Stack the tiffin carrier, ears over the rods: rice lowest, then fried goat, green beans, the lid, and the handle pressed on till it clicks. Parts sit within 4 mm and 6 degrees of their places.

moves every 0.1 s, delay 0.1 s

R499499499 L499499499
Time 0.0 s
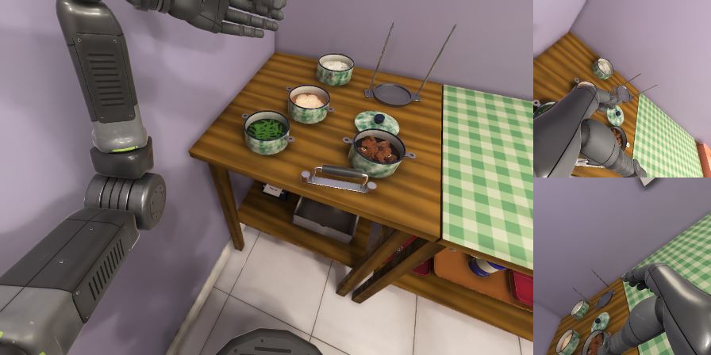C553 R610549282447526581583495556096t515488623i521606624m504606625r487607622l472604602e607615212 L503531347596523485493466406096t515512623i521394624m504394625r487393622l472396602e442585304 E504542

L502500498501501501500e496499500
L507503496503503504500e490497501
L515507493506506507500e484493502
L522511490509509511500e481488504
L526513489510511513500e481484505
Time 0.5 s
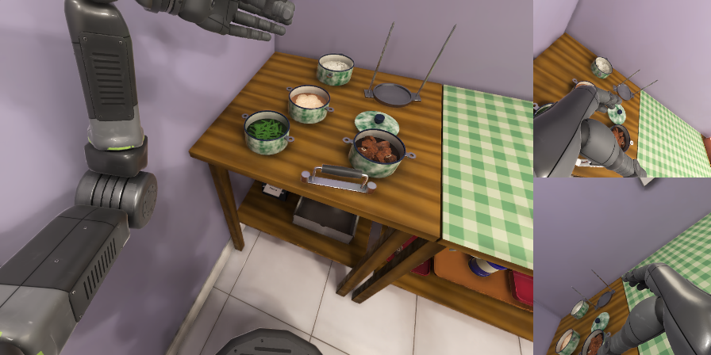C553 R610549282447526581583495556096t515488623i521606624m504606625r487607622l472604602e607615212 L507533346594530481490471405096t515512623i521394624m504394625r487393622l472396602e439584304 E504542

L527515488511512514500e482480505
L498498500500500499500
hold
hold
hold
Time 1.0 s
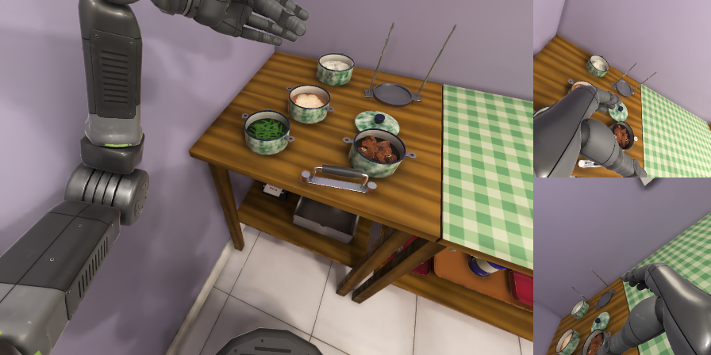C553 R610549282447526581583495556096t515488623i521606624m504606625r487607622l472604602e607615212 L511535344591536478487474404096t515512623i521394624m504394625r487393622l472396602e436582305 E504542

hold
hold
B502501495
B506502486
B512504474
B518505462
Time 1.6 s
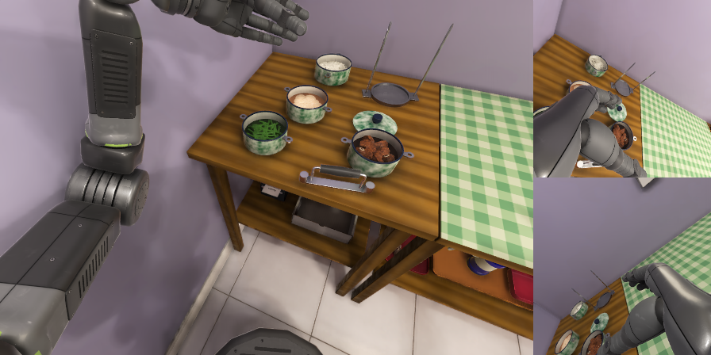C553 R610549282447526581583495556096t515488623i521606624m504606625r487607622l472604602e607615213 L511535344591536478487474404096t515512623i521394624m504394625r487393622l472396602e436582305 E504542

B524507451
B528508441
B531509433
B534509426
B537509421
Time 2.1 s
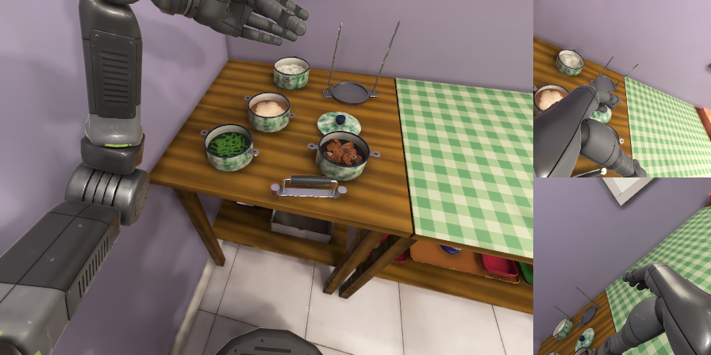C553 R610549282447526581583495556096t515488623i521606624m504606625r487607622l472604602e607615213 L511535344591536478487474404096t515512623i521394624m504394625r487393622l472396602e436582305 E504542

B538509419
B539510418
B539510418
B537510421
B535509425
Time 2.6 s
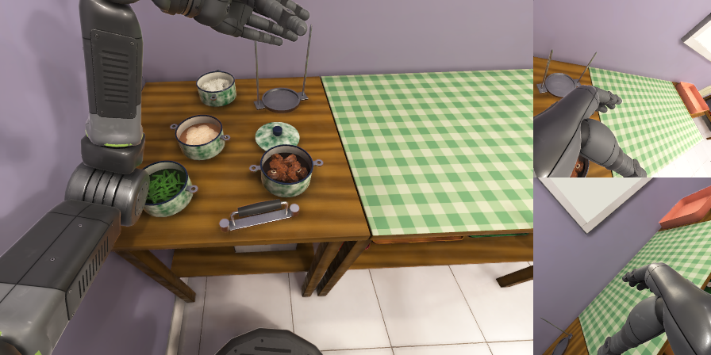C553 R610549282447526581583495556096t515488623i521606624m504606625r487607622l472604602e607615212 L511535344591536478487474404096t515512623i521394624m504394625r487393622l472396602e436582305 E504542

B532509431
B528508439
L499499498 B523507449
B519505459
B513504471
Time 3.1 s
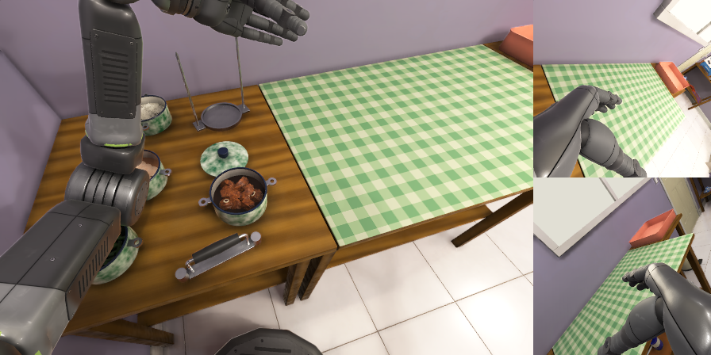C553 R610549282447526581583495556096t515488623i521606624m504606625r487607622l472604602e607615211 L511535344591536478487474404096t515512623i521394624m504394625r487393622l472396602e437582306 E504542

B508502483
hold
hold
hold
hold
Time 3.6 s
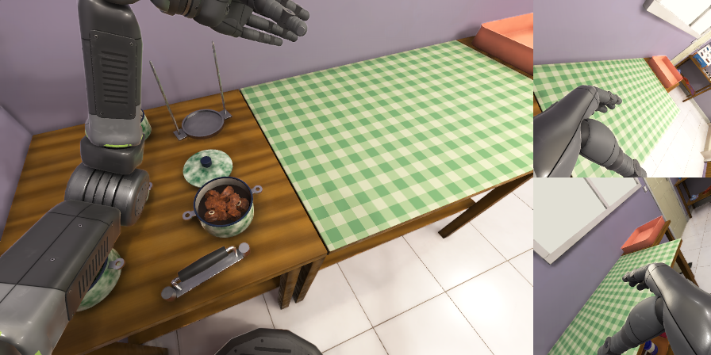C553 R610549282447526581583495556096t515488623i521606624m504606625r487607622l472604602e607615212 L511535344591536478487474404096t515512623i521394624m504394625r487393622l472396602e436582305 E504542

hold
hold
hold
hold
E506497
E526486
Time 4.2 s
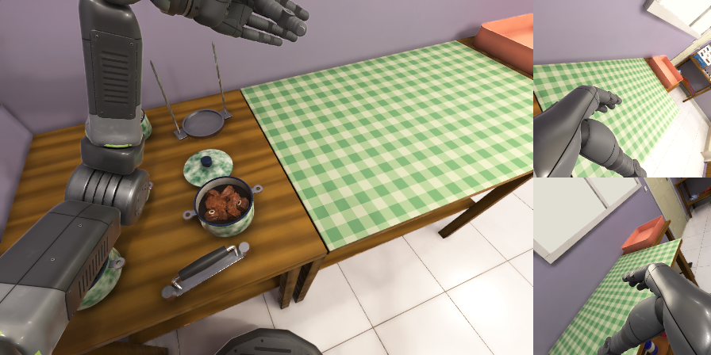C553 R610549282447526581583495555096t515488623i521606624m504606625r487607622l472604602e607615212 L511536344591536477486474404096t515512623i521394624m504394625r487393622l472396602e436582305 E504542

E556469
E583454
E594448
E582455
hold
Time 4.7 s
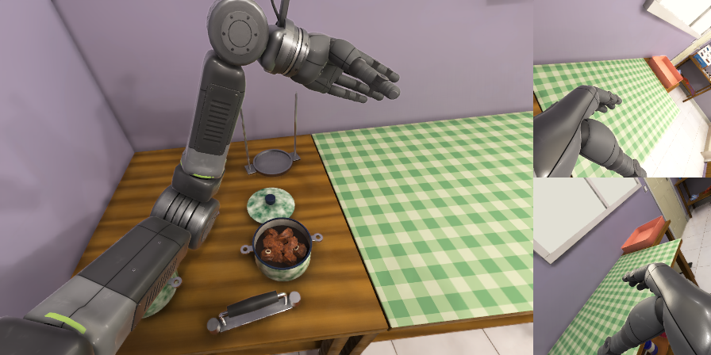C542 R621553243475526593596495527096t515488623i521606624m504606625r487607622l472604602e596619177 L547539333579536450457474414096t515512623i521394624m504394625r487393622l472396602e463586319 E523532

hold
hold
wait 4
Li500499500
Lt500505498i500494497m500497498r500499500
Lt499512494i500487493m500490494r500494497l500497498
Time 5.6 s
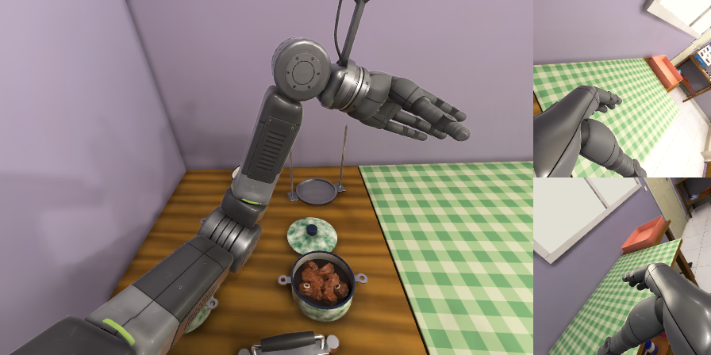C537 R622554226488526596599495514096t515488623i521606624m504606625r487607622l472604602e588620165 L559541325572536440446474420096t515512623i521394624m504394625r487393622l472396602e475587323 E530528

Lt499518489i500481488m500486491r500490494l500493495
Lt502520485i500480486m500480485r500481487l498485488
Lt499513490i500486488m500485489r500485489l498484485
Lt500507493i500492492m500490492
Lr500493494
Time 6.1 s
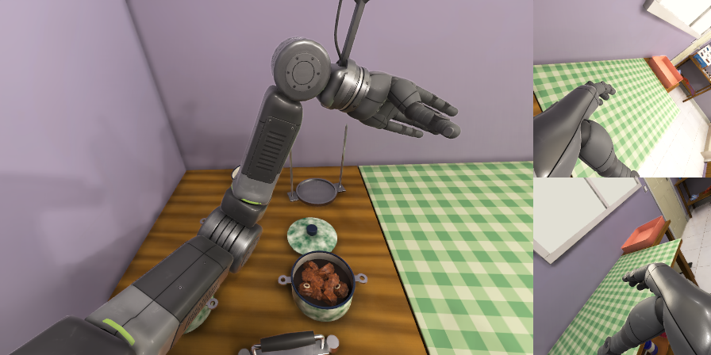C537 R622554226488526596599495514096t515488623i521606624m504606625r487607622l472604602e588620165 L559541325572536440446474420096t515535608i521372610m504372610r487375609l471381591e475587323 E530528

hold
L497499501t500499500i500502501r500499499l499496496
L494500504502501500500t500496503i500504503m500502501e492498504
L487501510504503501500t500499500i500501500m501500500e482494508
L478503519508506502500t500497503i500502501m500501501e474490511
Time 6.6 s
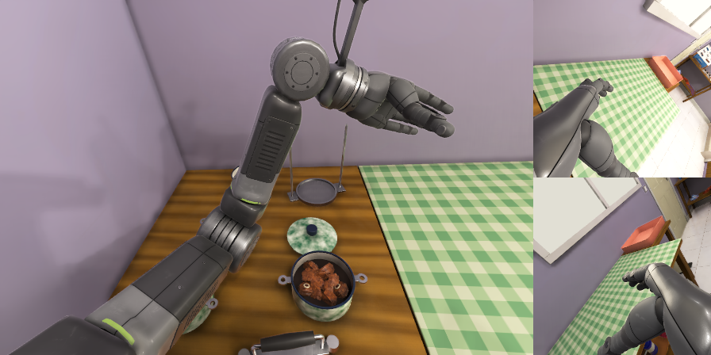C537 R622554226488526596599495514096t515488623i521606624m504606625r487607622l472604602e588620165 L559541326572536440446475420096t515535607i521372608m504370608r487371606l470378587e474587323 E530528

L469504528511508503500t500501499i500499499m500501501
L462506535513510504500
L459506537514510505500t500501499i500499500
L457506539516511505500
L458506538516511505500
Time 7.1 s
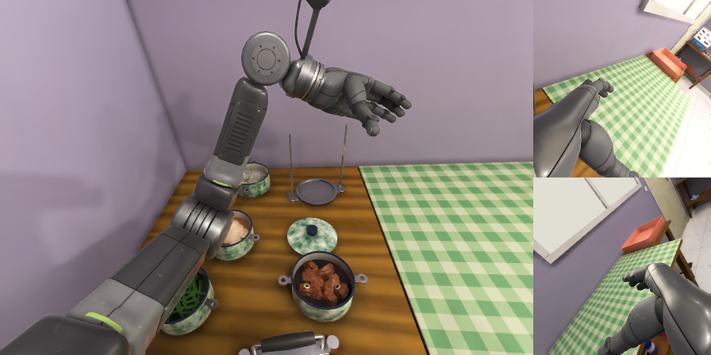C537 R622554226488526596599495514096t515488623i521606624m504606625r487607622l472604602e588620165 L544545340561551439436485424096t515534608i521372608m504372610r487371607l470377586e461583328 E530528

L457507539516511505500
L457507538516511505500
L457507538516511505500
L458506538516511505500
L458507538516511505500
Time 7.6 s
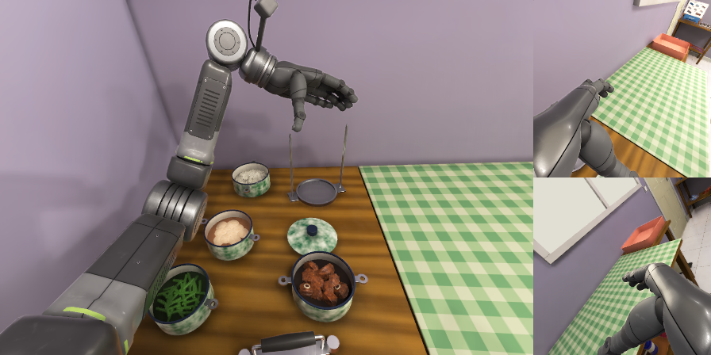C537 R622554226488526596599495514096t515488623i521606624m504606625r487607622l472604602e588620165 L524549359545570445424498435096t515534608i521372609m504372610r487371607l470377586e451575331 E530528

L458507537516511505500
L458508537516511505500
L458508536516511505500
L459512535516512505500
L462515533516511505500
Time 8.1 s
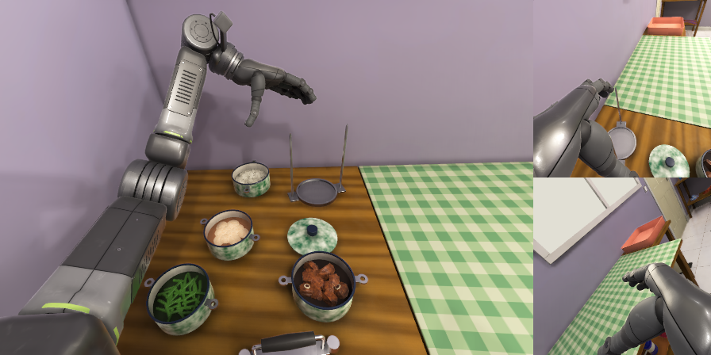C537 R622554226488526596599495514096t515488623i521606624m504606625r487607622l472604602e588620165 L503554378529586458413506452096t515534608i521372609m504372610r487371607l470377586e445563333 E530528

L466522530517512505500
L469527526517512506500
L473534522517512506500
L476539520517511505500
L479545517516511505500
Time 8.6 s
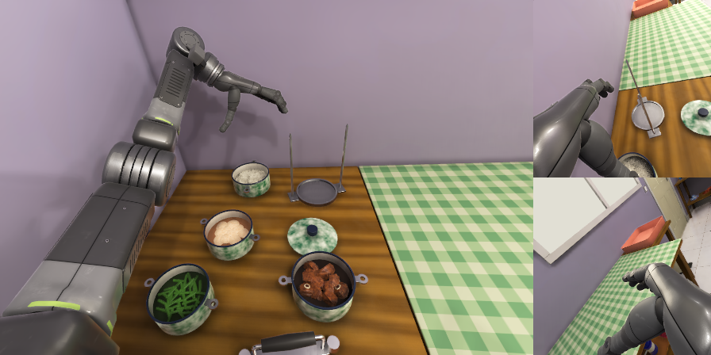C537 R622554226488526596599495514096t515488623i521606624m504606625r487607622l472604602e588620165 L485568394514597481404509474096t515534608i521372609m504372610r487371607l470377586e441557333 E530528

L481546515515511505500
L485544511512509504500
L490543508509506503500
L494541504505503501500
L497536501503502501500
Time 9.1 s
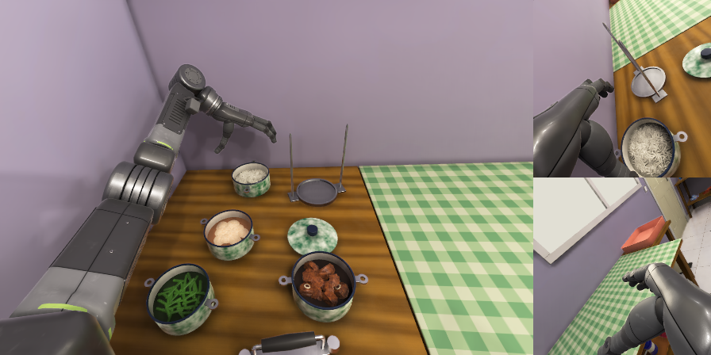C537 R622554226488526596599495514096t515488623i521606624m504606625r487607622l472604602e588620165 L478588401507600498401506489096t515534608i521372609m504372610r487371607l470377586e438566332 E530528

L498527500
L500517499501500500500
hold
hold
hold
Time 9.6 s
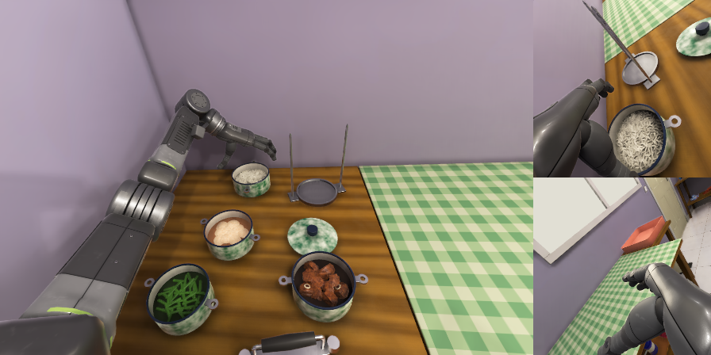C537 R622554226488526596599495514096t515488623i521606624m504606625r487607622l472604602e588620165 L477601401506600501401506491096t515534608i521372609m504372610r487371607l470377586e436574330 E530528

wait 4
L500498499
hold
hold
hold
L499502498
L499507498
L499514497
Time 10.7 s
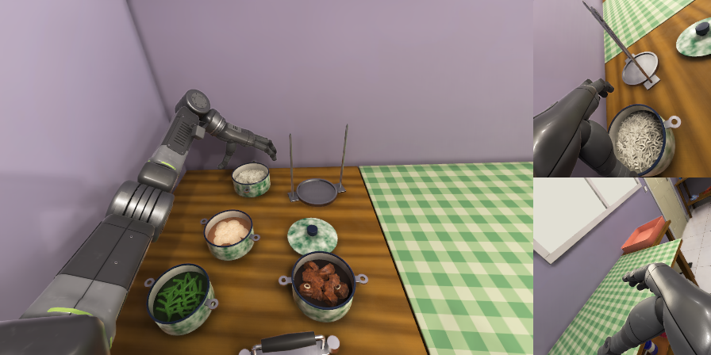C537 R622554226488526596599495514096t515488623i521606624m504606625r487607622l472604602e588620165 L477601401506600501401506491096t515534608i521372609m504372610r487371607l470377586e436574330 E530528

L500518498
L500520498
L500519499
L500516499
L500511499
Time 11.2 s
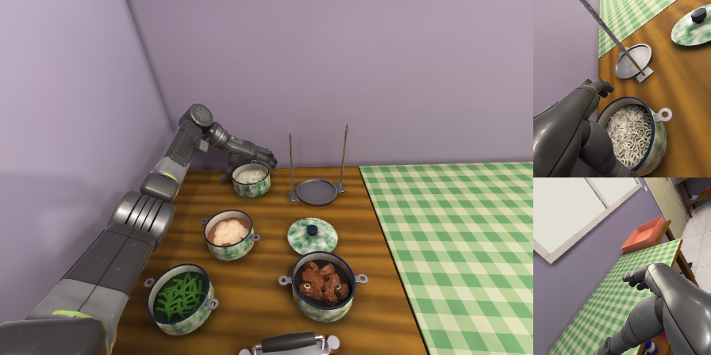C537 R622554226488526596599495514096t515488623i521606624m504606625r487607622l472604602e588620165 L477611401506600501401506491096t515534608i521372609m504372610r487371607l470377586e435580328 E530528

L500506499
hold
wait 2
Lt500496504i500505504m500504504r500505504l502505505
hold
Lt500496504i500505504m500505504r500505504l501505505
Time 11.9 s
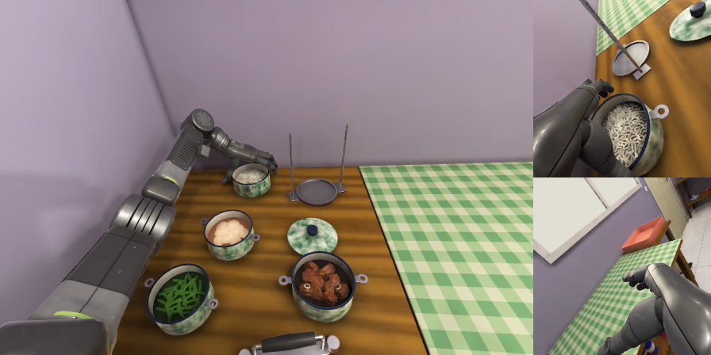C537 R622554226488526596599495514096t515488623i521606624m504606625r487607622l472604602e588620165 L477613401506600501401506491096t515534609i521373609m504372610r487372607l470378588e435581328 E530528

Lt500497503i500505504m500505504r500505504l500506505
Lt500502498i500505504m500505504r500505504l500505504
Li500505504m500505504r500505504l500505504
Li500505504m500505504r500505504l499506504
Li500505504m500505504r500505503l499507505
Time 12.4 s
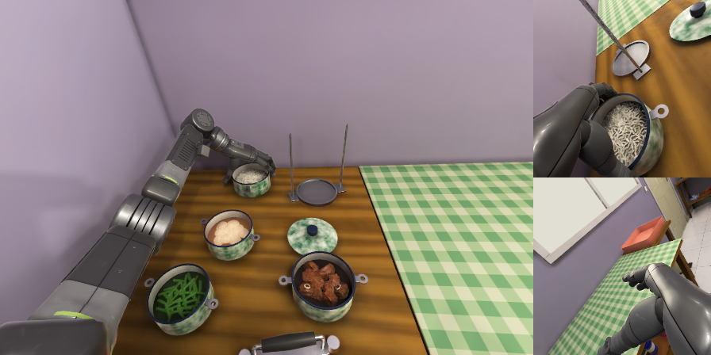C537 R622554226488526596599495514096t515488623i521606624m504606625r487607622l472604602e588620165 L477613401506600501401506491096t515532611i521381616m504380617r488381614l473392599e435581328 E530528

Li500501501m500505504r500506504
Li500501500m500506503r500506503l500501500
Lm500507503r500505503l500499499
Lm500506503r500506503l500497498
Lt500497502i500504502m500501500r500503502l500496497
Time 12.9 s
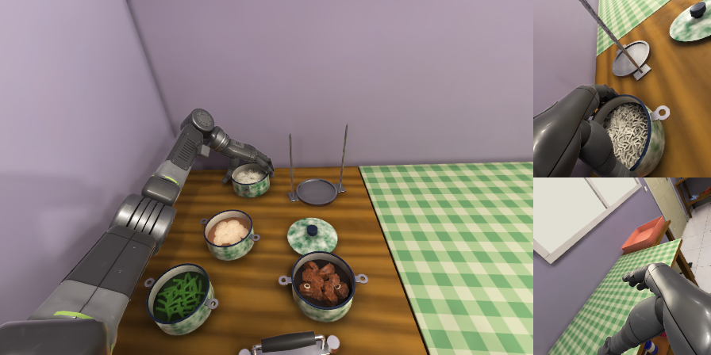C537 R622554226488526596599495514096t515488623i521606624m504606625r487607622l472604602e588620165 L477613401506600501401506491096t515533609i521384618m504388622r488389619l472397603e435581328 E530528

Lt500489507i500509504m500503500l500497498
Lt501480511i500514505m500506500r500504501
Lt500479510i500514504m500508501
L499497499i499514504m500511502r500505501
L499493499t500484505i499516505m500514503r500506502
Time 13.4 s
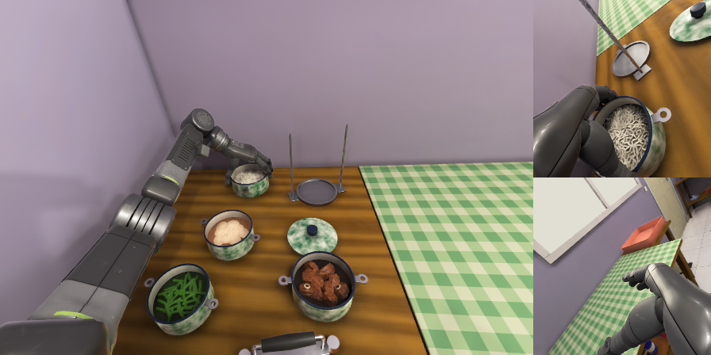C537 R622554226488526596599495514096t515488623i521606624m504606625r487607622l472604602e588620165 L477612401506600501401506491096t515520618i521391621m504391623r487393621l472394600e435580328 E530528

L499484499t499485504i499516505m500515503
L500471500r501506501
L500460499t495486503i499516505r501504501
L500455498e500478505
L500461498t494488503i499517505m501515502r502505501e500480505
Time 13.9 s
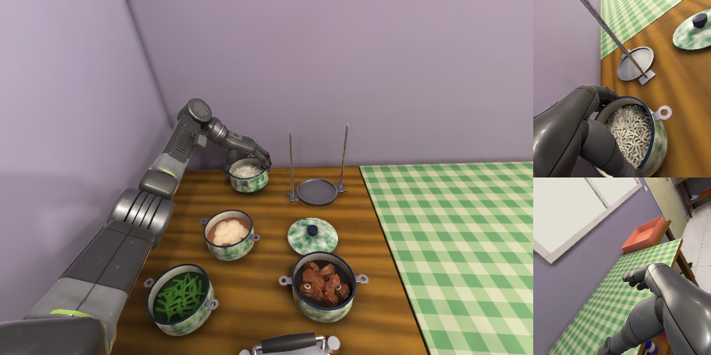C537 R622554226488526596599495514096t515488623i521606624m504606625r487607622l472604602e588620165 L477602400506600501401506491096t518517620i521391622m503392625r487395622l472394600e435575329 E530528

L500471499e501484504
L500484499t493488503i499518505m502515502e502491502
Lt493488502r502506501
hold
hold
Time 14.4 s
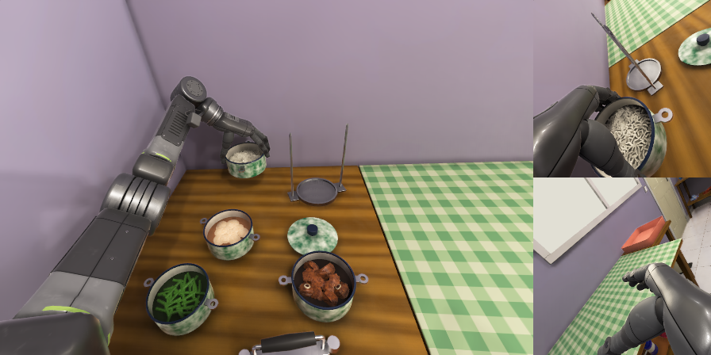C537 R622554226488526596599495514096t515488623i521606624m504606625r487607622l472604602e589620164 L477593400506600501401506491096t515519620i522391622m504393625r487395622l472394600e435570330 E530528

L501493499500497500500
L504487498500493500500t497489502i497518504r502508502
L507479497500487500500
L509473496500483499500
L510470496501481499500
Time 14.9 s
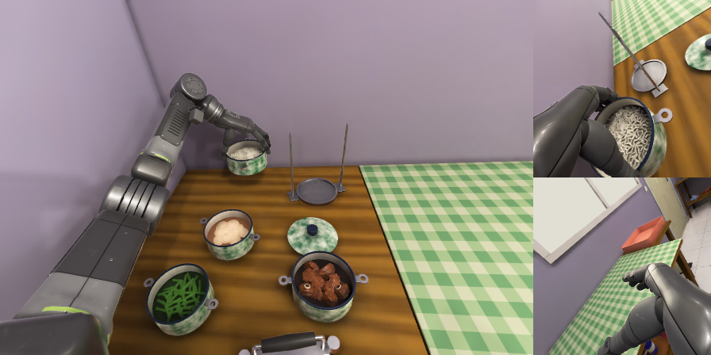C537 R622554226488526596599495514096t515488623i521606624m504606625r487607622l472604602e589620164 L479588400506600501402506479096t515518620i522392623m504393626r487395622l472394600e433572330 E530528

L511469496501481499500
L511469497500480500500
L510469497500480499500t497489502m501515501r502508502
L510470496500480499500
L510470496500481500500
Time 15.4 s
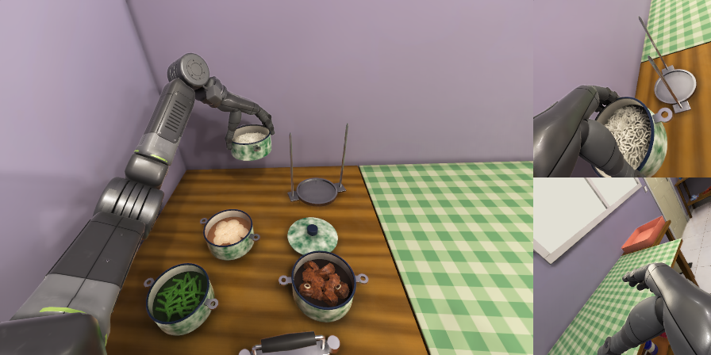C537 R622554226488526596599495514096t515488623i521606624m504606625r487607622l472604602e589620165 L483576399506600503413507451096t515518619i522392623m504393626r487395622l472394600e432571329 E530528

L511470496500481500500
L512469496500480500500
L512471496500480499500
L513473496500481500500
L515477495500481500500
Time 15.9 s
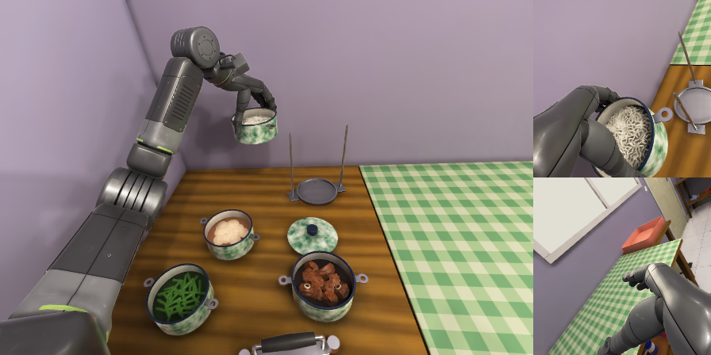C537 R622554226488526596599495514096t515488623i521606624m504606625r487607622l472604602e589620165 L489563398505600505434507425096t516519619i522393623m504394626r487396623l472394600e435567331 E530528

L517480495500480500500
L520483494500480499500
L522487494500480500500
L524490494500481500500
L526493494500481500500
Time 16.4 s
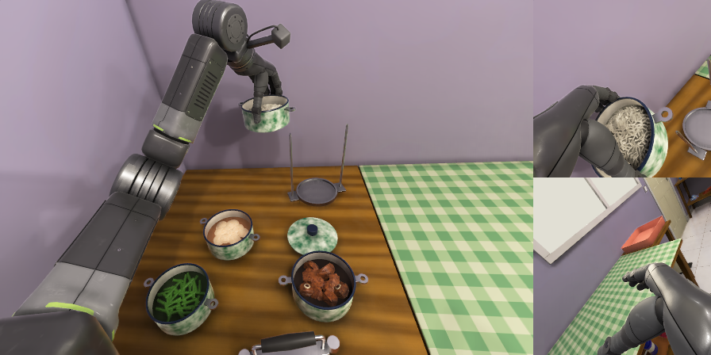C537 R622554226488526596599495514096t515488623i521606624m504606625r487607622l472604602e588620165 L497555396504600506462507408096t516519619i522393623m504394626r487396623l472394600e444562332 E530528

L527495493500480500500
L528496493500480500500
L529497493500480500500e531488497
L529497493500481500500e533486496
L528497493500481500500e534486494
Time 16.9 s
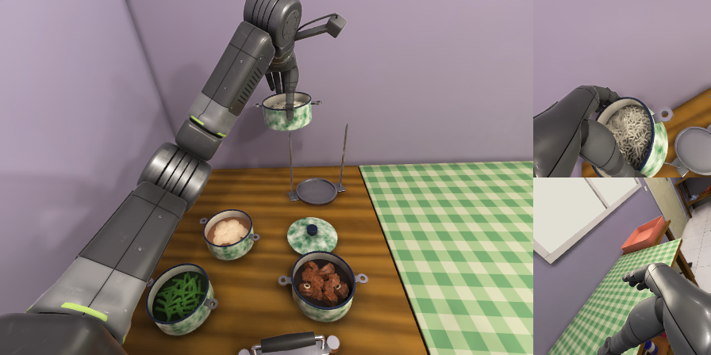C537 R622554226488526596599495514096t515488623i521606624m504606625r487607622l472604602e588620165 L511554393502600507495507400096t516519619i522393623m504394626r487396623l472394600e458558332 E530528

L527498493500481499500e536488492
L528501493500481499500e536488490
L527508493500482500500e535491489
L520518495500487500500e524502492
L513527496500492500500e512513496
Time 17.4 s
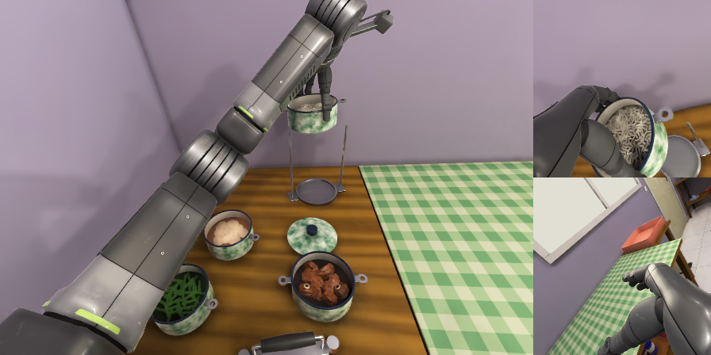C537 R622554226488526596599495514096t515488623i521606624m504606625r487607622l472604602e588620165 L525556391501600507527507404096t516519619i522393623m504394626r487396623l472394600e474552328 E530528

L505526498
L501517499
L499505499
hold
L499498499t495488503i497517504m502515501r502506501
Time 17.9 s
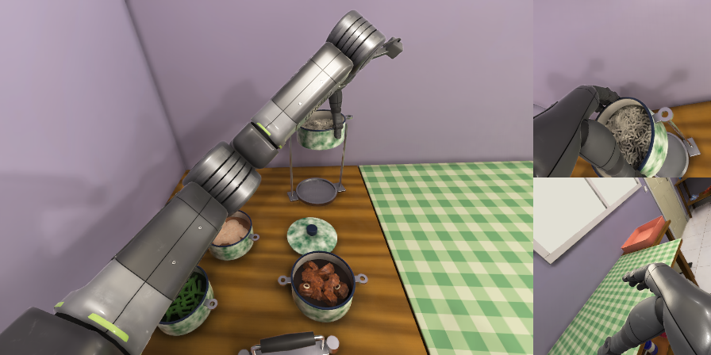C537 R622554226488526596599495514096t515488623i521606624m504606625r487607622l472604602e588620165 L529567390500600507534507406096t516519619i522393623m504394626r487396623l472394600e477558327 E530528

hold
L498498499499500500500
L498497499
L497497500499500501500
L497497501499500502500
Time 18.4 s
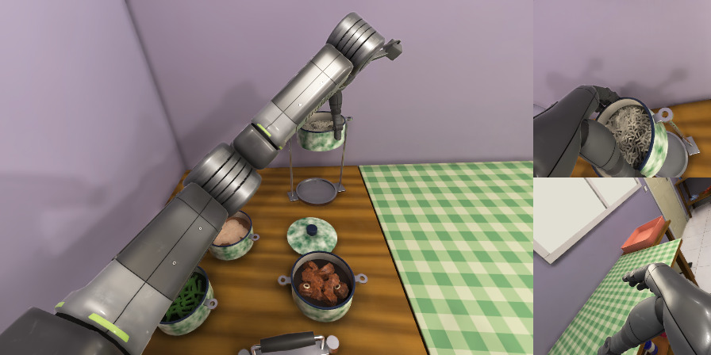C537 R622554226488526596599495514096t515488623i521606624m504606625r487607622l472604602e588620165 L529567390500600507533506406096t516519619i521393623m505394626r487396623l472394600e477558328 E530528

L496498502498500503500
hold
hold
hold
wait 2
L497497500
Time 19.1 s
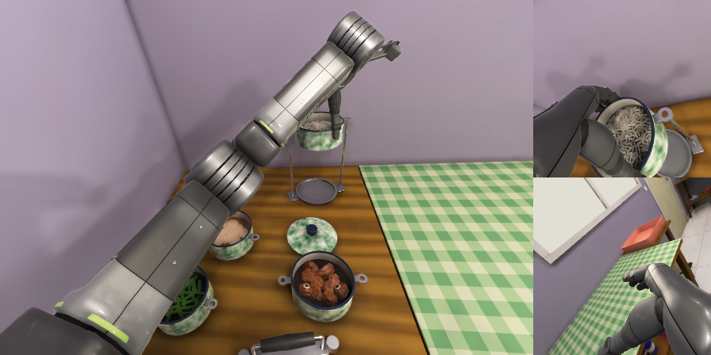C537 R622554226488526596599495514096t515488623i521606624m504606625r487607622l472604602e588620165 L528567390497600505533505406096t516519619i521393623m505394626r487396623l472394600e478557327 E530528

hold
L497497499
hold
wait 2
L499498499500500501500
L499499499
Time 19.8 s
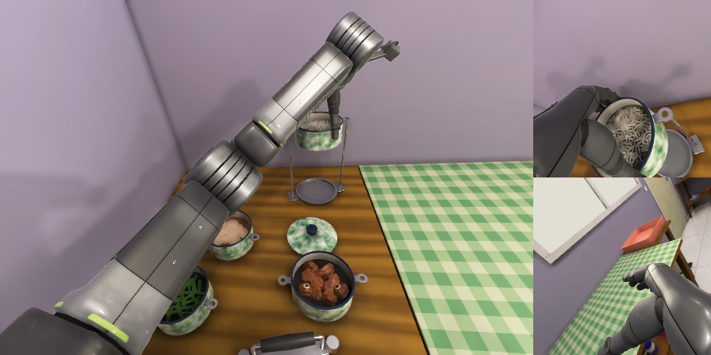C537 R622554226488526596599495514096t515488623i521606624m504606625r487607622l472604602e588620165 L527567390497600505533505406096t516519619i521393623m505394626r487396623l472394600e477557327 E530528

L500502499
L499505499
L499508499
L498511499
L499515499
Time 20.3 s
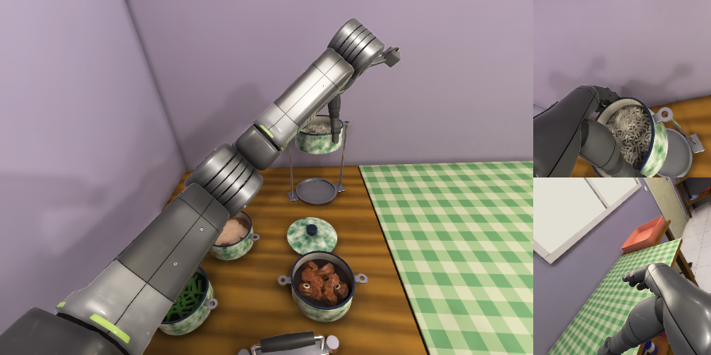C537 R622554226488526596599495514096t515488623i521606624m504606625r487607622l472604602e588620165 L528570390496600505533506406096t516519619i521393623m505394626r487396623l472394600e477559327 E530528

L499519499
L499526499
L498532499
L498537500
L498537500
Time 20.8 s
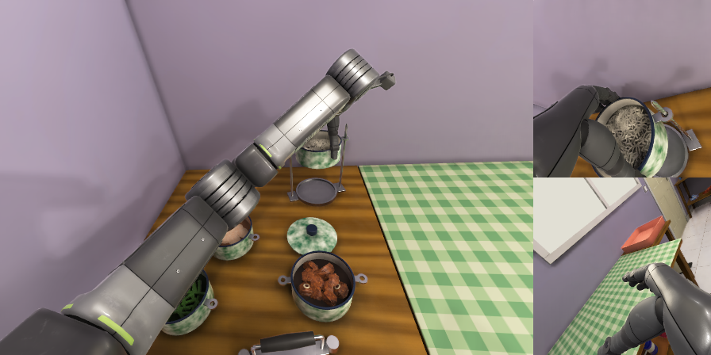C537 R622554226488526596599495514096t515488623i521606624m504606625r487607622l472604602e588620165 L528584390496600505533506406096t516519619i521393623m505394626r487396623l472394600e474570327 E530528

L499537499
L499537499e492521497
L499533499e493518496
L498528500e495514497
L499520499e497511496
